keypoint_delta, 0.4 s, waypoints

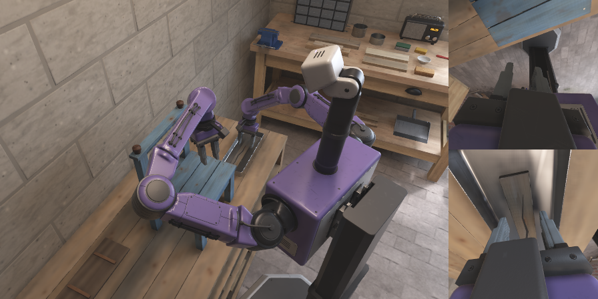R 110 1161 1261, -8 98 -15, 90 1 -43, 56. L -48 788 786, 9 98 -15, 84 0 54, 36. Base. Camera 1196, 0 69 72, 100 0 0

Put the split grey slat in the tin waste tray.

R501411500499499499499499499 L500500499500500501500500501 B500500500
